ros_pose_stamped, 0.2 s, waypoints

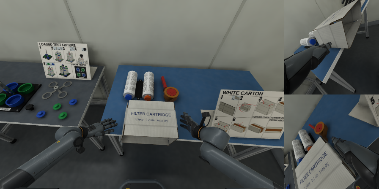R 431 -170 926, 35 87 -35, 55 -49 -68, 28, tips 58 103 74, 33 143 96, 6 153 101, -22 144 97. L 395 230 803, -2 -15 -99, -74 66 -8, 28, tips 58 -103 74, 33 -143 96, 6 -153 101, -22 -144 97. Base. Head 0 50. Camera 126 0 1522, 64 0 -77, 0 -100 0
right_pose: {position: {x: 0.4308, y: -0.1704, z: 0.9257}, orientation: {x: -0.806, y: -0.156, z: -0.309, w: 0.480}}
right_gripper: {position: 0.0284}
right_thumb: {thumb_x: 0.0576, thumb_y: 0.1032, thumb_z: 0.0739}
right_index: {index_x: 0.0333, index_y: 0.1430, index_z: 0.0965}
right_middle: {middle_x: 0.0056, middle_y: 0.1531, middle_z: 0.1014}
right_ring: {ring_x: -0.0219, ring_y: 0.1443, ring_z: 0.0968}
left_pose: {position: {x: 0.3952, y: 0.2304, z: 0.8029}, orientation: {x: 0.406, y: -0.911, z: 0.063, w: 0.037}}
left_gripper: {position: 0.0283}
left_thumb: {thumb_x: 0.0575, thumb_y: -0.1031, thumb_z: 0.0737}
left_index: {index_x: 0.0334, index_y: -0.1430, index_z: 0.0962}
left_middle: {middle_x: 0.0056, middle_y: -0.1528, middle_z: 0.1013}
left_ring: {ring_x: -0.0219, ring_y: -0.1443, ring_z: 0.0970}
base: {forward: 0.0000, left: 0.0000, turn_left: 0.000}
head: {pan: 0.001, tilt: 0.881}

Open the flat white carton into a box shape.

right_pose: {position: {x: 0.4367, y: -0.1707, z: 0.9318}, orientation: {x: -0.815, y: -0.143, z: -0.286, w: 0.484}}
right_thumb: {thumb_x: 0.0584, thumb_y: 0.1032, thumb_z: 0.0742}
right_index: {index_x: 0.0334, index_y: 0.1425, index_z: 0.0970}
right_ring: {ring_x: -0.0217, ring_y: 0.1441, ring_z: 0.0973}
left_pose: {position: {x: 0.4071, y: 0.2425, z: 0.7990}, orientation: {x: 0.326, y: -0.944, z: 0.038, w: 0.007}}
left_gripper: {position: 0.0282}
left_thumb: {thumb_x: 0.0572, thumb_y: -0.1033, thumb_z: 0.0740}
left_index: {index_x: 0.0334, index_y: -0.1422, index_z: 0.0971}
left_middle: {middle_x: 0.0056, middle_y: -0.1521, middle_z: 0.1022}
left_ring: {ring_x: -0.0219, ring_y: -0.1447, ring_z: 0.0964}
